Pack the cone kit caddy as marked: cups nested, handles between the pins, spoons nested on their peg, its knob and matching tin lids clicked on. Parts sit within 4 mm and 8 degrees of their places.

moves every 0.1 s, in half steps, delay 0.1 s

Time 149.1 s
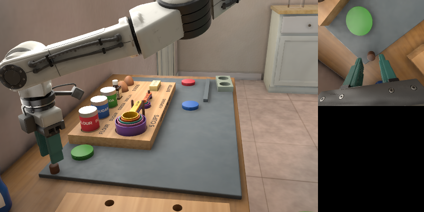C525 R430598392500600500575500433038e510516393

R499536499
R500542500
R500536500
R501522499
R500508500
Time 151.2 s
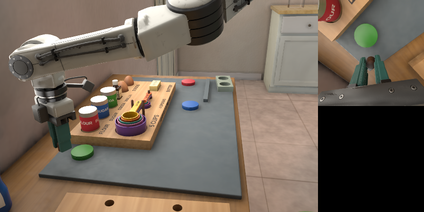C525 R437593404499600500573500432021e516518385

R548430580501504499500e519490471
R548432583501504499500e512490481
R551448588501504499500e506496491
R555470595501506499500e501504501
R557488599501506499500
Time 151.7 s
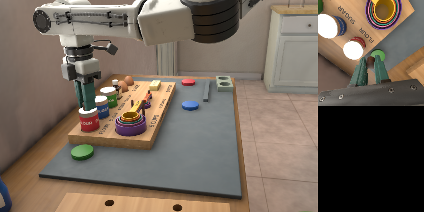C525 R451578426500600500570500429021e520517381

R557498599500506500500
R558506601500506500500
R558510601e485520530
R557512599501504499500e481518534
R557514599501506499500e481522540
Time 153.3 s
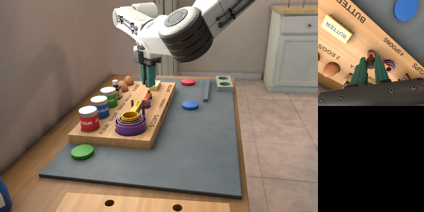C525 R485588485500600500562500422021e511532407

hold
hold
R499498499
hold
hold
R500500500
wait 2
R501510501
R501522501
R501526501
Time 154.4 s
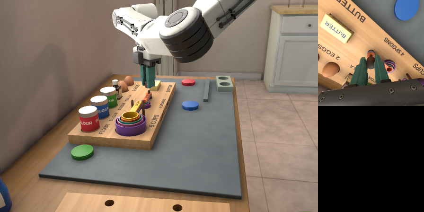C525 R485591485500600500562500422021e512532407

R500522500
R500520500
R500520500
R500522500
R500532500e504508501
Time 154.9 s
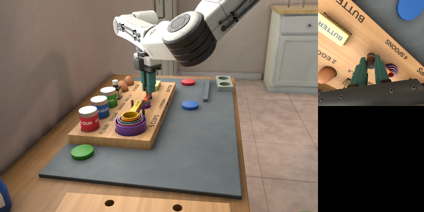C525 R485594485500600500562500422021e513534407

R500536500500500500500
hold
hold
R500516500
R500500500
R500496500
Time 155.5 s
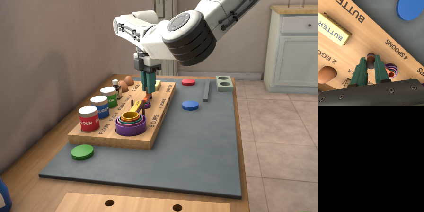C525 R485594485500600500562500422021e513534407

R500494500
hold
hold
R500494500500500500510
R500494500500500500509
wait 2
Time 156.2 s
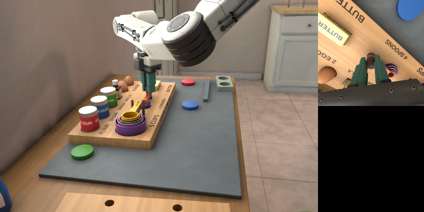C525 R485594485500600500562500422030e513534407

hold
hold
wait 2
R500480500
R504458504500500500540
R519454527500500500540e482484516
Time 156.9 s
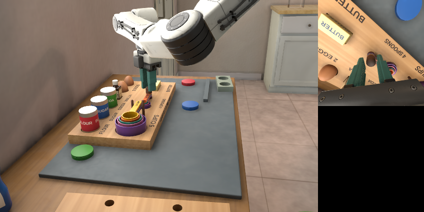C525 R486588486500600500562500422030e512532407

R538466553500500500540e478492537
R554484574500500500540e481506557
R562500582500500500540e487516568
R565512588500500500537e491520575
R564516587e496520579
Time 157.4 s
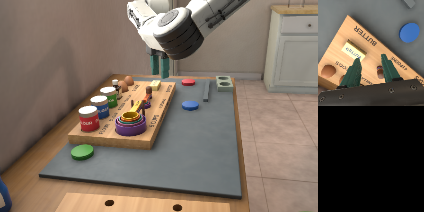C525 R501587507500600500562500422061e508534422

R564520587e500518581
R562524585e504518582
R562528585e508518583
R562532582e513518582
R558538578e518516579
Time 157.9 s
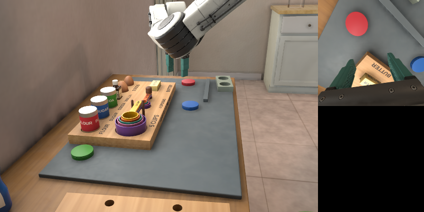C525 R518594529500600500562500422075e509539444

R554540571e522516572
R541534556e519512555
R528524538e513508538
R513512518
hold
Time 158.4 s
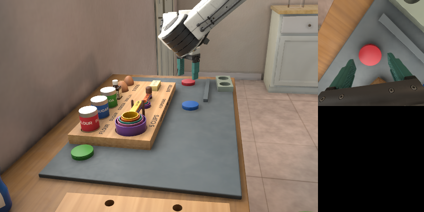C525 R526601539500600500562500422075e513541457

hold
hold
R500514500
R499528501
R500532500
R500528500
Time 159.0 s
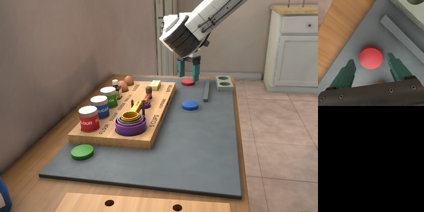C525 R525605540500600500562500422075e515543457

R500518500
hold
hold
R500498500500500500476
hold
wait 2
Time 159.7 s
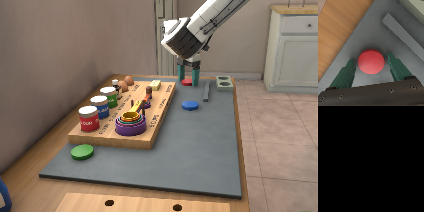C525 R525608540500600500562500422075e516544457

hold
hold
hold
hold
R500496497500500500493
R493480490
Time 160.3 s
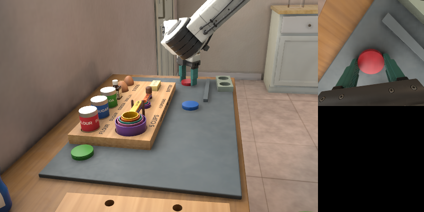C525 R525608540500600500562500422058e516544457

R484462479
R470446459e475480459
R455440440e469476440
R444446426e473478424
R441458418e482482418
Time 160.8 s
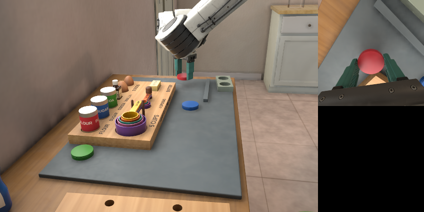C525 R517596529500600501562501422058e510539444

R436462413e486480417
R436466413e490478418
R435466415e494476419
R435468415e497476422
R435470412e500474422
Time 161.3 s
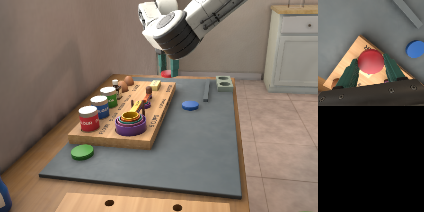C525 R498585505500600501562500422058e507533422

R435474412e504474426
R435478412e509476431
R433486411e512476433
R432490409
R432492412
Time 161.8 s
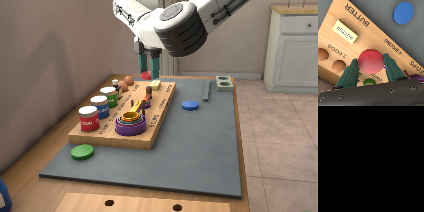C525 R483581483500600500562500422058e510527403

R432492412
R433494411e513474452
R432496409e511474457
R432500409e511478466
R433502411e508480472
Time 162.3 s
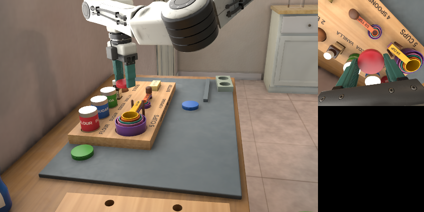C525 R464579459501600500562500422058e513521392

R433504411e505482477
R435506412e503484483
R438506418e498484490
R452506434e496486496
R467506457
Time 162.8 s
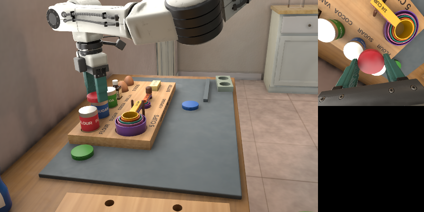C525 R447581437501600500562500422058e514517388

R484502479
R496500493
hold
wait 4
R501500501
hold
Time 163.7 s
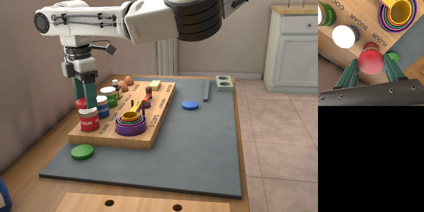C525 R444582433500600500562500422058e513517388

hold
hold
R500512500
R500524500
R500526500
R500522500
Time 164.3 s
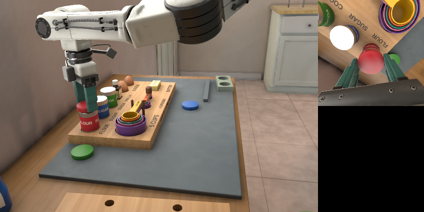C525 R444585433500600500562500422058e514519389

R501520501
R501520501
R501526501
R501536501
R501538501
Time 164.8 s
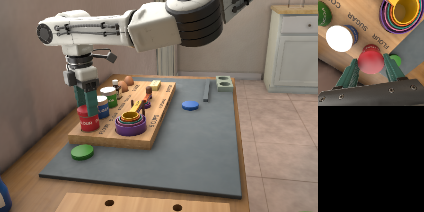C525 R444587433500600500562500422058e514520390

hold
hold
R501512501
R501492501
R501488501
hold
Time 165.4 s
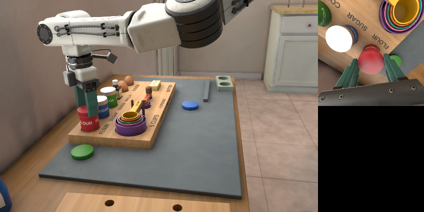C525 R444587433500600500562500422058e514520389

hold
hold
R500502500
R500508500500500500510e499496499
R500506500500500500509
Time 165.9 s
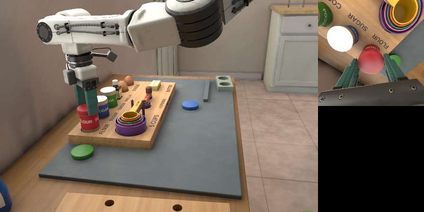C525 R444587433500600500562500422058e514519389

hold
hold
hold
hold
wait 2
R501482499
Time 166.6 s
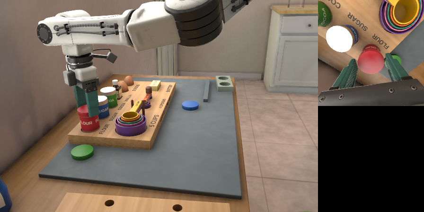C525 R444587433500600500562500422067e514519389

R500464492500498500509
R496460458500490500500
R496476424500484500500
R496506412500482500500
R499536424500484500500e524508481
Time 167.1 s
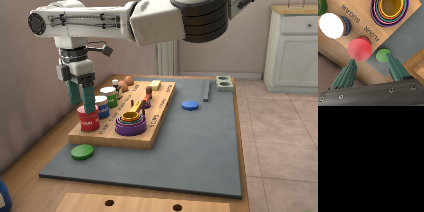C525 R443583418500600500570500429076e517517383

R498566445500488500500e517520497
R499578463500492500500e510528510
R501570479500494500500
R500546486
R500524494
